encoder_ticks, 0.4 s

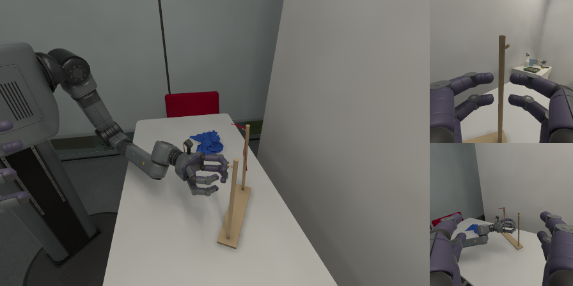R joints 7 15 13 125 -85 82 -133, 497 -87 484, 29 95 -7, 96 -29 -1, 151, tips 22 -87 176, 22 87 176, -22 87 176, -22 -87 176. L joints -11 15 -7 111 -41 -10 148, 717 271 259, 100 -6 3, -6 -100 6, 27, tips 22 23 156, 22 -23 156, -22 -23 156, -22 23 156. Torso joints 652. Camera 929 -126 699, -44 71 -56, 84 53 2
2130,2222,2199,3476,1082,2985,532,151,22,-87,176,22,87,176,-22,87,176,-22,-87,176,1921,2224,1974,3312,1581,1934,3727,27,22,23,156,22,-23,156,-22,-23,156,-22,23,156,652

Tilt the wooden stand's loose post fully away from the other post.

2130,2222,2199,3475,1082,2985,532,151,22,-87,176,22,87,176,-22,87,176,-22,-87,176,1963,2228,1961,3277,1596,1927,3720,26,22,23,157,22,-22,156,-22,-23,156,-22,24,156,652
